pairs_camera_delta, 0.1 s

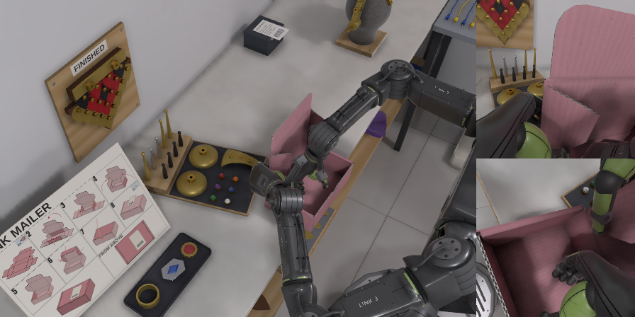R 220 86 1516, 46 55 70, -89 23 41, 56, tips 15 11 125, 21 82 125, 4 83 125, -13 84 121, -28 85 109. L 100 40 1442, 34 -3 94, 85 43 -30, 33, tips 14 -19 124, 21 -68 125, 4 -67 126, -13 -66 121, -29 -65 110. Base. Camera 1262, 0 -63 -77

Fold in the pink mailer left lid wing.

R: position x=+2 y=+6 z=+7 rotation rx=+0.1 ry=+1.0 rz=-0.7 grip=+14 thumb thumb_x=+0 thumb_y=+0 thumb_z=+0 index index_x=+3 index_y=+27 index_z=-3 middle middle_x=+0 middle_y=+0 middle_z=+0 ring ring_x=+0 ring_y=+0 ring_z=+0 | L: position x=+0 y=-1 z=+1 rotation rx=+0.1 ry=+0.0 rz=+0.0 grip=+3 thumb thumb_x=+1 thumb_y=+2 thumb_z=-1 index index_x=+0 index_y=-1 index_z=+0 middle middle_x=+0 middle_y=-1 middle_z=+0 ring ring_x=+0 ring_y=-2 ring_z=+0 little little_x=+1 little_y=-5 little_z=-1 | base forward=+0 left=+0 turn_left=+0.0
